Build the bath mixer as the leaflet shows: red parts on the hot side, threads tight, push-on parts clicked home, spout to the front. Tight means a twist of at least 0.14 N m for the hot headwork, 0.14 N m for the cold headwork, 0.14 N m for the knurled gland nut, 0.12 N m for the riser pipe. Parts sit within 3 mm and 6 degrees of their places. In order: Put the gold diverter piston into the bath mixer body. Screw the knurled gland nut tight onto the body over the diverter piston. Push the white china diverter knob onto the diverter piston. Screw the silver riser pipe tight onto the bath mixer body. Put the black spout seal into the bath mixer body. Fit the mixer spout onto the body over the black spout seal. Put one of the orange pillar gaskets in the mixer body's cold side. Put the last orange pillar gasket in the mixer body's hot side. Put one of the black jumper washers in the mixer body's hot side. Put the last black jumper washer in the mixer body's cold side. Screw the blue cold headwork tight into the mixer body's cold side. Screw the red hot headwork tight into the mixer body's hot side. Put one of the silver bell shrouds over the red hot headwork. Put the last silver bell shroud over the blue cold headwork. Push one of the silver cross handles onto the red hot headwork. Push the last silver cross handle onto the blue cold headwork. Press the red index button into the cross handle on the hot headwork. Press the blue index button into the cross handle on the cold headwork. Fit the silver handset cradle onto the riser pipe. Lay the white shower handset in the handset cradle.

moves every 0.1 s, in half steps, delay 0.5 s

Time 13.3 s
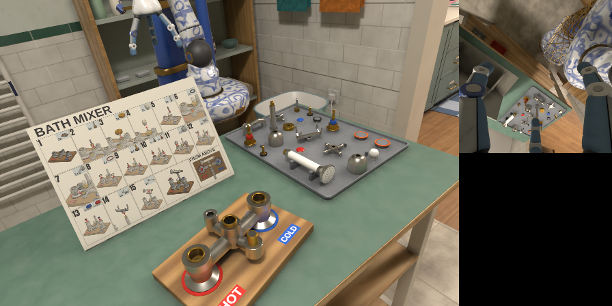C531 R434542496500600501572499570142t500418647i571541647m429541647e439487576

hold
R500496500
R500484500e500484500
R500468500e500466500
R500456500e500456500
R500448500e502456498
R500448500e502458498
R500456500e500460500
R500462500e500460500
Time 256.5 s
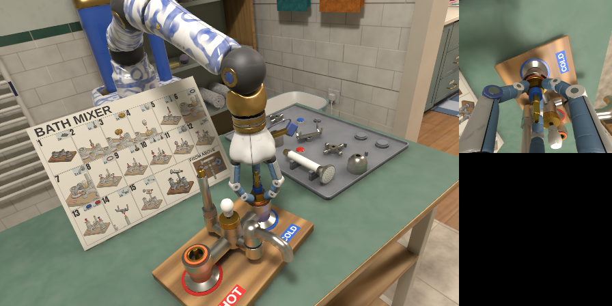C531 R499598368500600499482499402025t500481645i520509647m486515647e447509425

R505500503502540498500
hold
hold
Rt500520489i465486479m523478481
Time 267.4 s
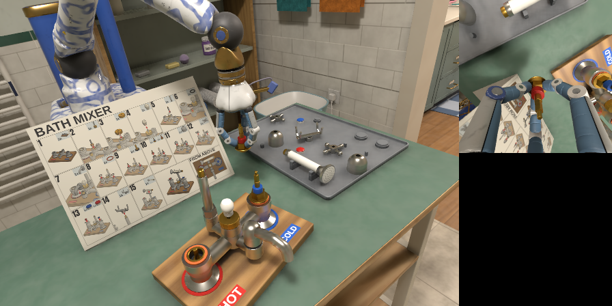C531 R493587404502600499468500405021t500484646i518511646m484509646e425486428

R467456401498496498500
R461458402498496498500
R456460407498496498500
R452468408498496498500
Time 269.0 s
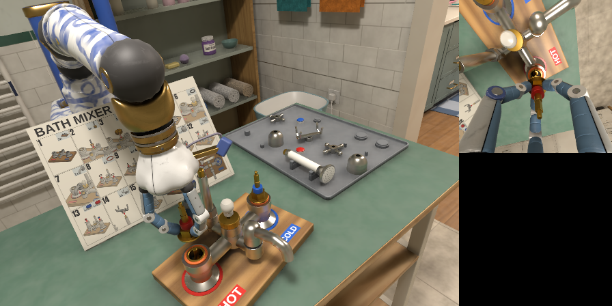C531 R469586336505600499478500402021t500484646i519511646m485509646e417517402

hold
R500502500500502500500
R500506500500502502500
R500506500502502502500
R502506500i485490492m514493493
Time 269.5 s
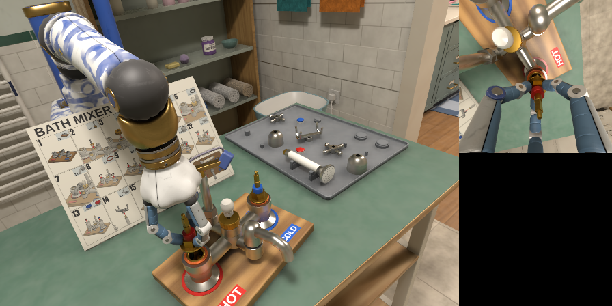C531 R468590336505600498478499402021t500484646i519511646m485509646e416517401

R500510502500500500500
R500510500
R500512500
R500514500
R500512500
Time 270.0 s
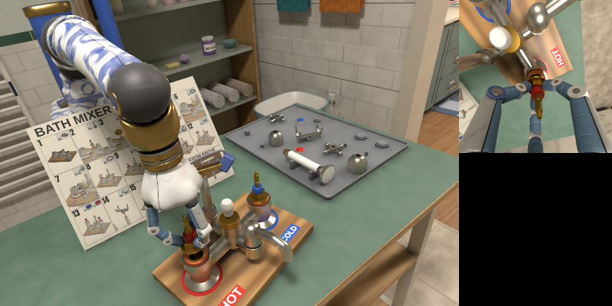C531 R468591336504600499477500403021t500484646i519511646m485509646e417519401

R498508500
hold
hold
R500504500500522500500
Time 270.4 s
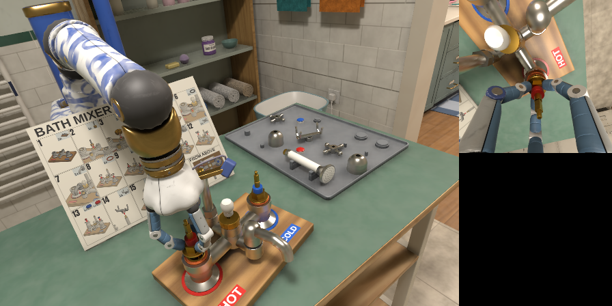C531 R468594336504600499477500403021t500484646i519510646m485509646e417520401

R500502500500546500500
R502502502500568500500e500496500
R502502502500586500500i484493492
R502502500500592498500
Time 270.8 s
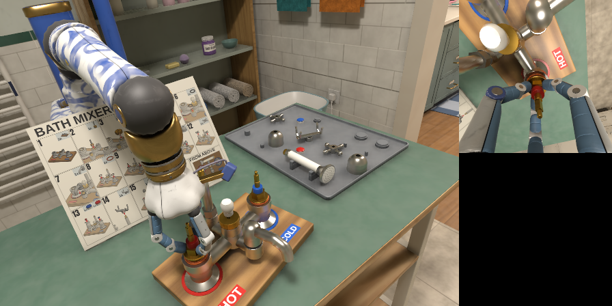C531 R468596336504600499477500403021t500484646i519510646m485509645e417521401

R502500500500594498500
R502500498502594500500
R502500498502596500500i483493492m512492494
R502500498500594500500
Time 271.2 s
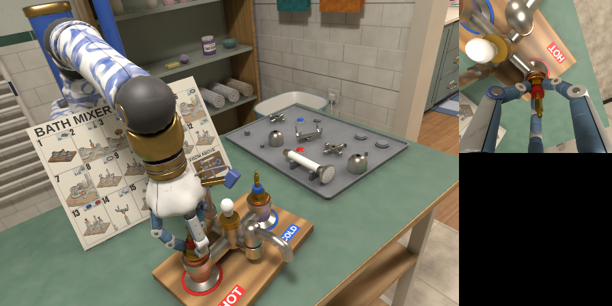C531 R469596336503600498449500414021t500484646i520509646m486509645e417520401

R502500498498594500500
R500500498500592500500
R499500496500588498500t500509496i488495494m509494495
R499500496500574498500t500503499i496498499m503498499
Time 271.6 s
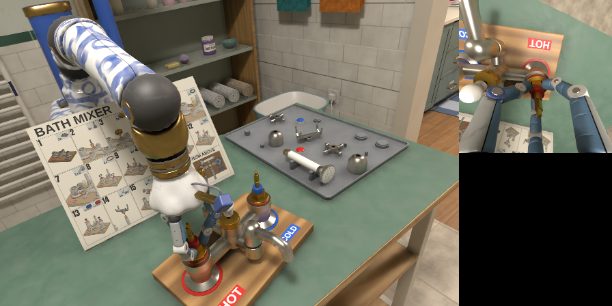C531 R469596336501600497405500468021t500484646i520509646m486509645e420520403

R498498498498558498500t500499500i501500500m500501500
R498500500498532500500t500499500i502500500m500501500
Rt500498500i502501500m499501500
R500500498i502502500m498501500
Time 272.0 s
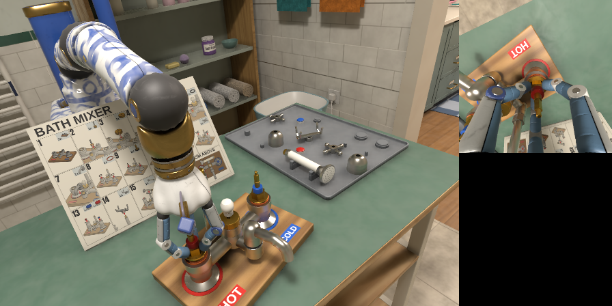C531 R470596336499600497407500537021t500484646i519510646m485509646e423523404

R500500498500500500500t500493500i505503500m495503500
R500500500t500491500i505504500m493504500
Rt500493500i503503500
Ri500501501
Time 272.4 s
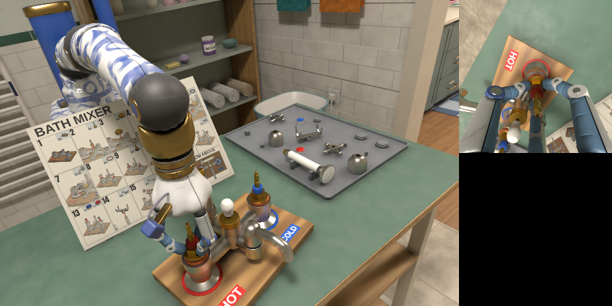C531 R469596336498600496431501572024t500482647i520510646m483509646e424524404

R500498500500484500500t500499500
R500500500502460502500
R498500500503432504500
R498500500503408504500
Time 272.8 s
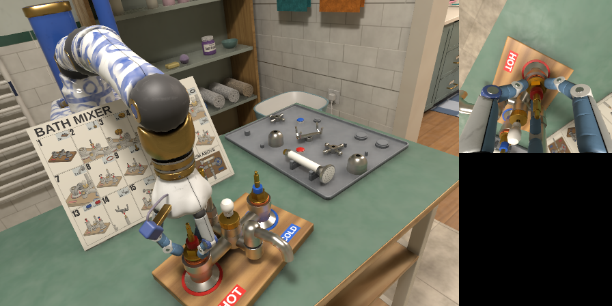C531 R469596335498600496431501573034t500476647i524512646m479512646e424525404

R500500500503398504500
R500500500503394504500
R500500500503394504500
R498500500502392502500
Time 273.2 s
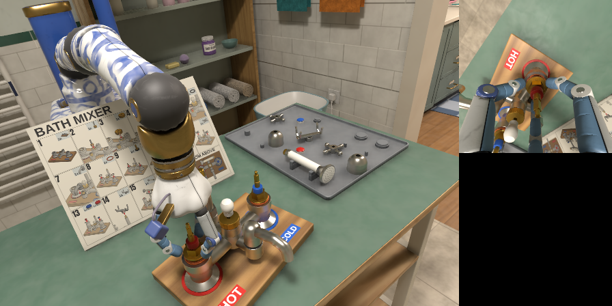C531 R469596335498600496422500562040t500472647i525514647m476514646e424526404

R498502500502390502500
R500500500503392504500
R500500500501392504500
R498502502502394502500
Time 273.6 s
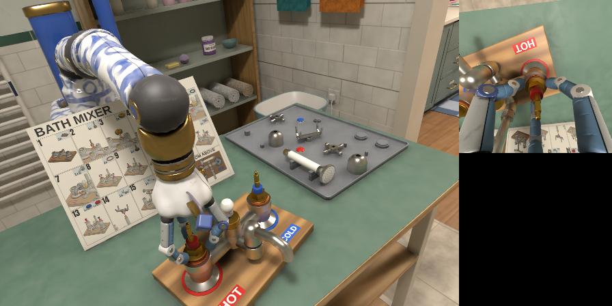C531 R469596335498600497400497494040t500472647i524513647m475514646e424527403

R496500501502394502500
R500500500500392502500
R500500500501390504500
R498500500503392504500
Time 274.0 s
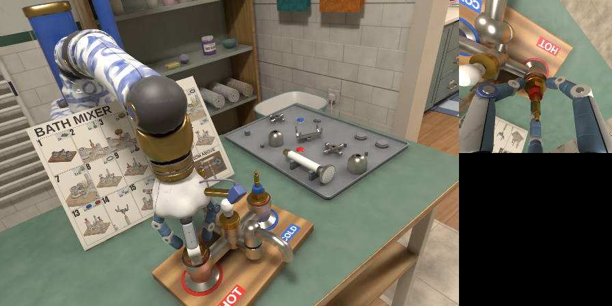C531 R469596335498600498437497423040t500472647i524514647m475514646e423527403

R500500500502392502500
R498502500502392502500
R498500500500394502500
R500502500500392502500
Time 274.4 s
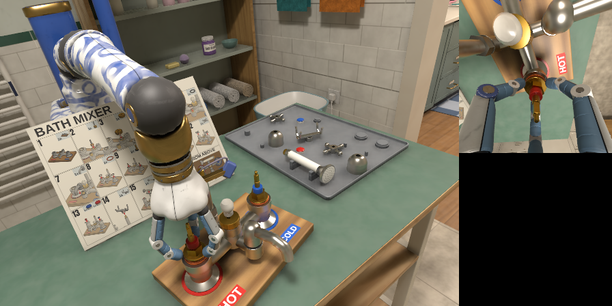C531 R469596336499600498512498401040t500472647i524514647m475514646e422526402

R500500502500392502500
R498500502500394502500
R498500500500392502500
R500500498502390502500
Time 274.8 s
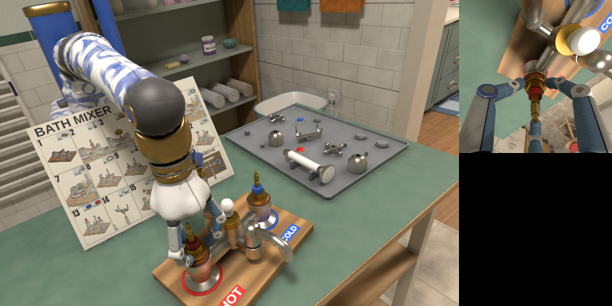C531 R469596336499600499581500441040t500472647i524514647m475514646e421527402

R500500500502392502500
R500502500500392500500t500501500i499500500
R498500500500404500500t500505500i495498500m504498500
R498500500500424500500
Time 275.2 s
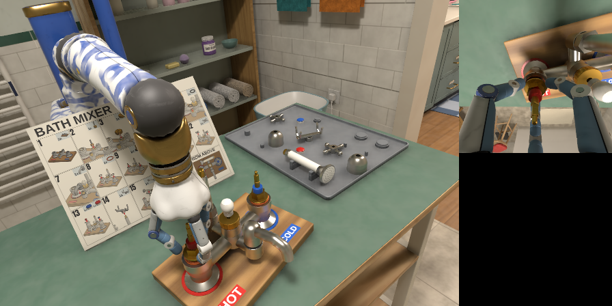C531 R469597336499600499599501517040t500472647i524514647m475514646e420527401

R500500500500454500500t500505500i495497500
R500498500500480500500t500505500i495497500m504498500
Rt500505500i495497500m504498500
Rt500505500i495497500
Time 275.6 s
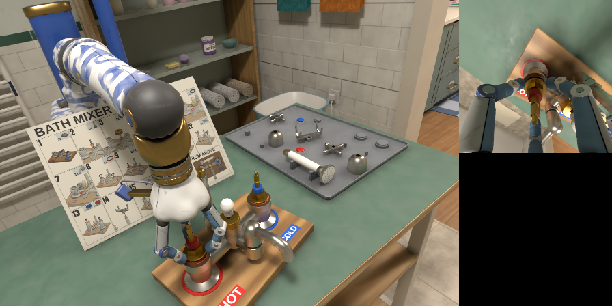C531 R469597336500600500555500584040t500472647i524514647m475514646e420529401

Ri494496499m499500500
R500502500500516500500t500501500i493496499
R502504500500540498500t500500499i493496498
R502504500500568498500i492496499
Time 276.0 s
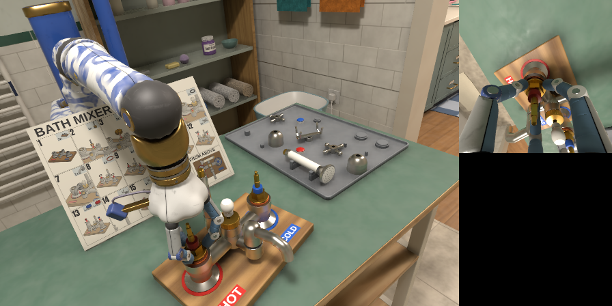C531 R469597336500600500519500598030t500478647i519511647m479512646e420529401

R502504500500594498500
R504504499500606500500t500503499i494499498m502499499
R504506497500610498500t500510496i485494492m512493495
R504506497500610498500t500517492i477489485m520488489
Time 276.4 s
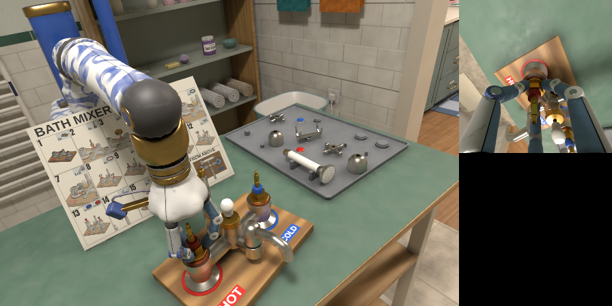C531 R468596336500600500523500597027t500480648i517510648m479512647e420529401

R501504496500610498500t500521490i471487481m523487487e498502498
R501504496500610498500i471486481
R499504496500612498500
R499504496500610500500t500519490i472486481
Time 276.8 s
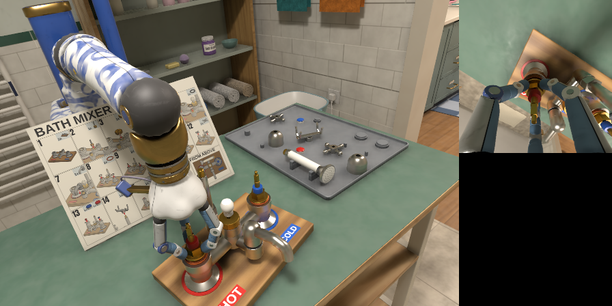C531 R468596336500600500576500565026t500480647i517507649m479512647e420528401

R499504496500612500500
R497504496498610500500
R497504496500610502500
R495504497500612502500
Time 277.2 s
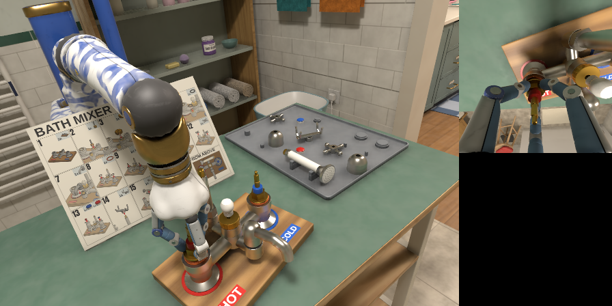C531 R469596336501600500599499490023t500482646i517507648m482511646e420527401

R495504497500610502500
R493504497500610500500
R494504499500610500500
R494504499502610502500
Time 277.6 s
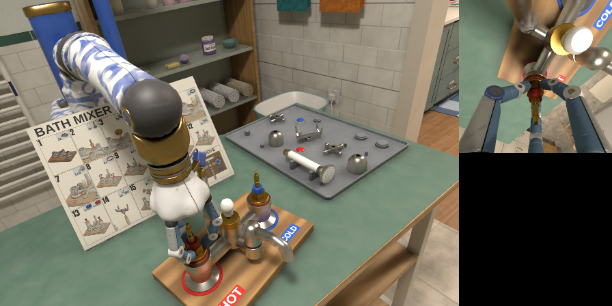C531 R469597336501600500561499421023t500482646i518507648m482512646e421526401

R494502501502608502500i470487481m519485488
R494502501502610502500
R493504504502610500500
R495504503502610500500
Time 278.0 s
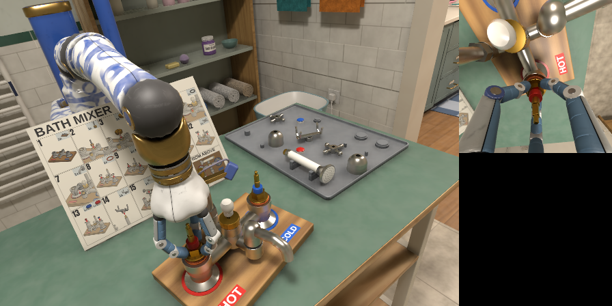C531 R470597336501600500484500401023t500482646i518507648m483512645e422527402

R495502503504610499500
R497502505504610499500
R497502505504612499500t501518491i471487482m517487489
R497502505502598500500t500509496i485494493m509494496
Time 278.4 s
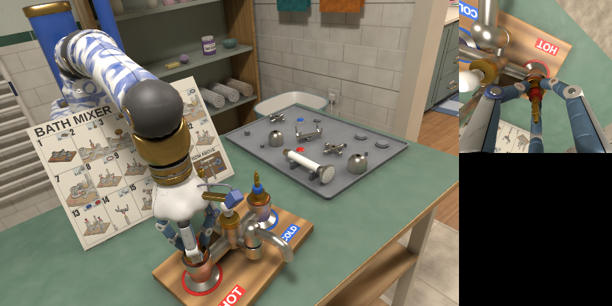C531 R469597335501600499417500444023t500482646i518507648m483512645e423527403

R499504504502578500500t500500499i501500500m501500500
R499502504502550500500t500499500i501501500m499501500
R501502504502522500500t500499500i502502500
Rt500499500i502503500m498501500
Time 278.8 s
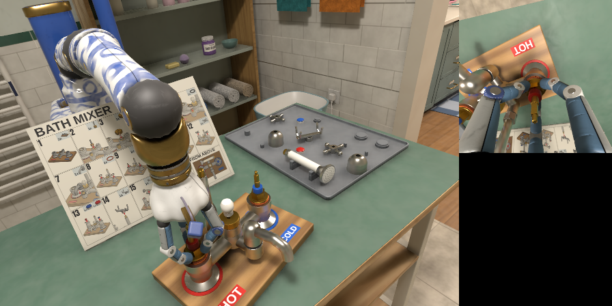C531 R469597335501600499402501521023t500481646i518506648m483511645e424526403

Rt500498499i503504500m497502500
R498502500t500493499i508509499m493503500
Rt500493500i507510499m494502501
Rt500496500i504507499m496501501
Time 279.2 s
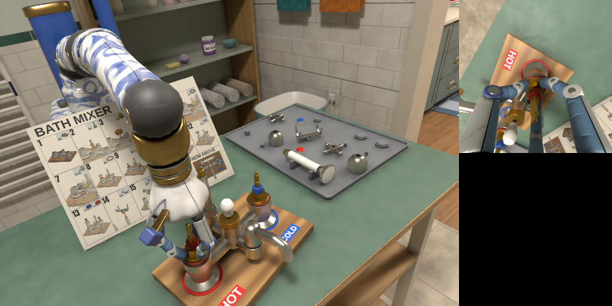C531 R469597335500600499429501571026t500479647i520505648m483512646e424526404

R500500500500492500500i500502500
R500500500500472500500i498499500
R500500500500446500500
R500498500500420500500
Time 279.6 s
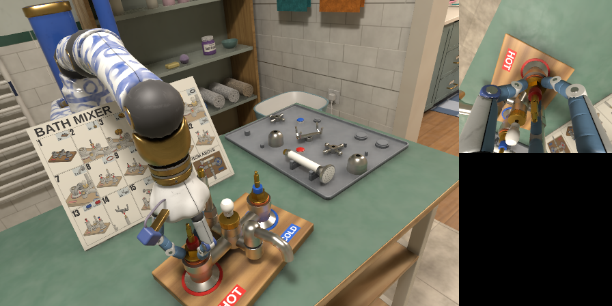C531 R469597336500600499431500573032t500476646i523509647m480513645e425526404

R500498500500402500500i499500500e491502494
R500500500500398500500
R498500500498396500500
R500500500498396502500
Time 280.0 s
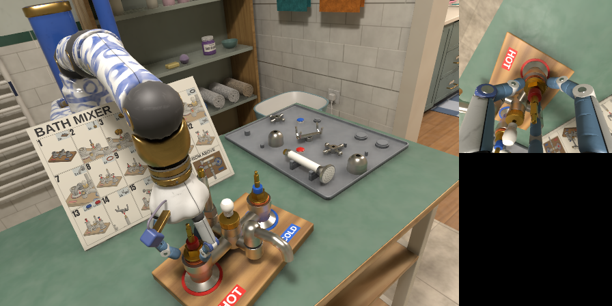C531 R469597336500600500425500566042t500472646i526515647m476515646e424527404

R500498500500396502500
R500500500500394500500
R498500500500396500500
R498498500498396500500
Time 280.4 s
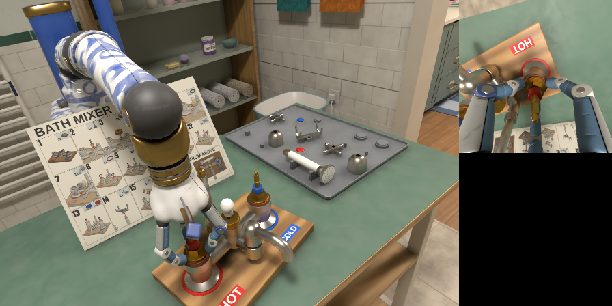C531 R469597336501600500400501504041t500472646i525514647m476514646e423527403

R500500500498394502500
R500500500500396502500
R500500500500396502500
R500500500500396500500
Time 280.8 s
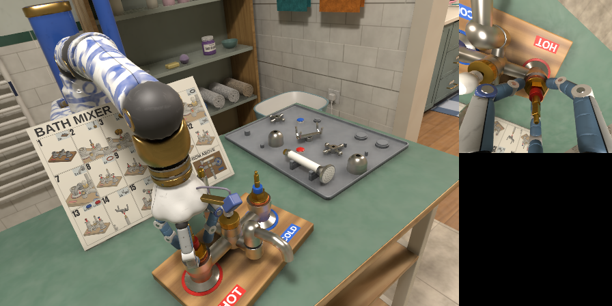C531 R469597336500600500427500432041t500472646i524514647m476514646e422527402

R500498500500396500500
R500500500500396502500
R500500500500396502500
R500500500498394500500
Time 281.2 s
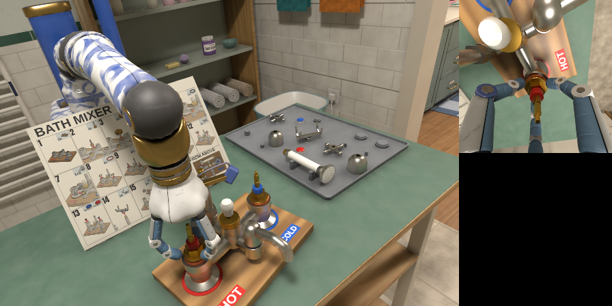C531 R469597336500600500496500400041t500472646i524514647m476514646e422527402

R498500500498396500500
R498498502500396502500
R500500502500396502500
R500500500500396500500
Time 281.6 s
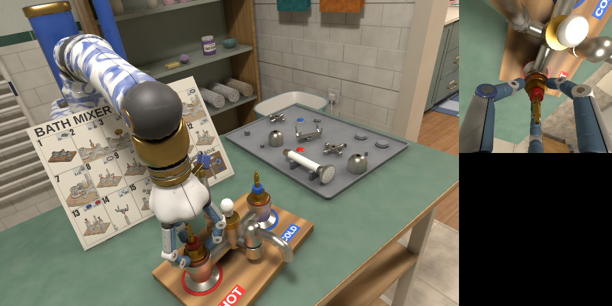C531 R469597336500600500568500426041t500472646i524514647m476514646e422528402

R500498500500396500500
R500500500498398500500
R500500500498396500500
R498498500498394502500
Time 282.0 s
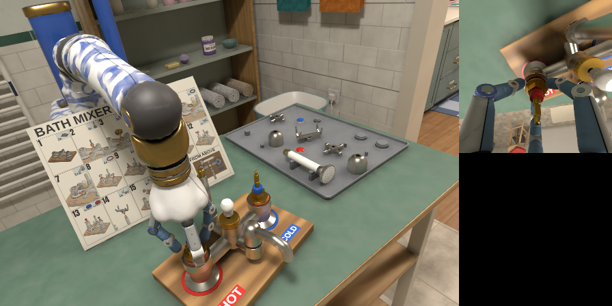C531 R469597336500600500600500497041t500472646i524514647m476514646e421528401

R500500500500402502500t500503500i497498500m503498500
R502500500500420500500t500504500i496497500m504497500
R500500500500442500500
R498498500500470500500t500504500i496498500m504497500
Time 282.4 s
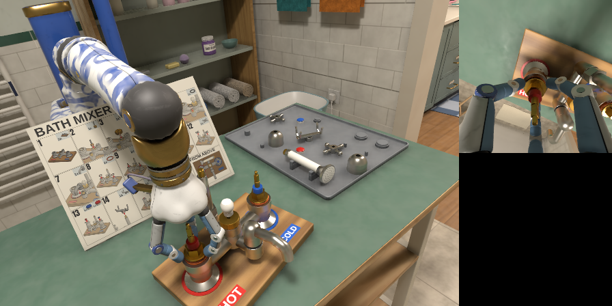C531 R469597336500600500573500568041t500472646i524514647m476514646e420528401

R500500500t500504500i496498500m504498500
Ri496498500m504498500
Rt500504501i496498500m504497500
R500502500500508500500t500502501i495497500m505497500
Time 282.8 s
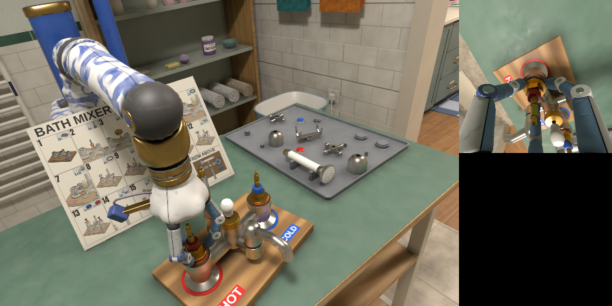C531 R469597336500600500511500599036t500474646i523513647m478513646e420529401

R500502500500528500500t500499500i495497500
R500502500500554500500t500505498i493496497m507495497e493500497
R500504498500580500500t500513494i484492491m516490491
R500504498500598500500t500520490i476488484m524485484
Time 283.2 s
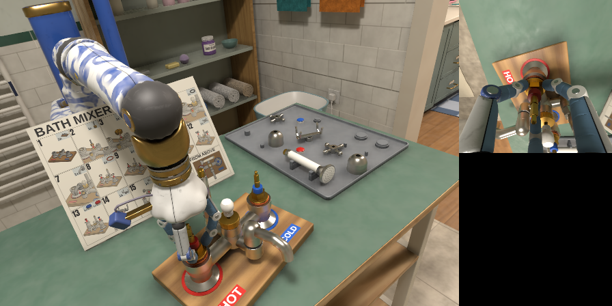C531 R469597336500600500497500600028t500478646i519511647m481511647e420529401

R500504498500606500500t500520490i474487483m526484483
R498504498500606500500
R498504498500608500500
R498504498500606500500
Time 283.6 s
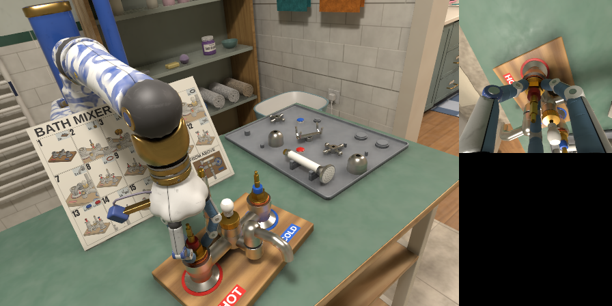C531 R469597336500600500518500598026t500478647i518509648m482511648e420529400

R498504498500606500500
R498502500500608500500
R496502501500606500500
R496502501502606500500
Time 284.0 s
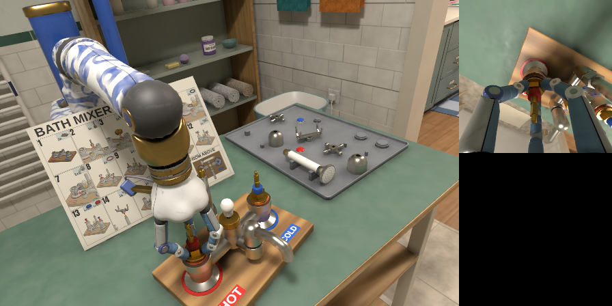C531 R469597336501600500580500559025t500480646i518509647m482512648e420529401

R496502501502606500500
R498502500502606500500
R498502500502604500500
R498502500502606500500
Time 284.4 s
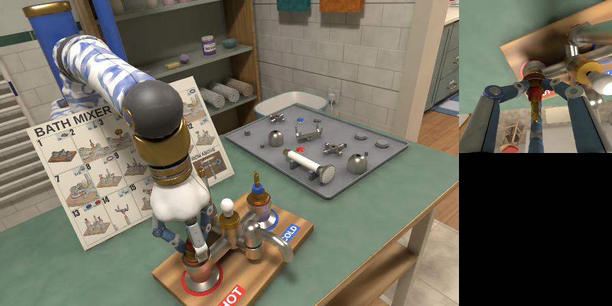C531 R469597336501600500599499484025t500481646i518509647m482513648e421527401

R498502500502608500500
R498502502502606500500
R498502502502606500500
R498502502502608500500
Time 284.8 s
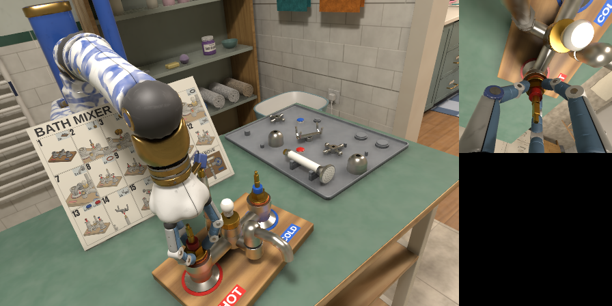C531 R469597335501600500559499419025t500481646i519509648m483514648e421527402

R498502502502606500500
R498502502502606500500
R498502502500604500500
R498502502500606500500
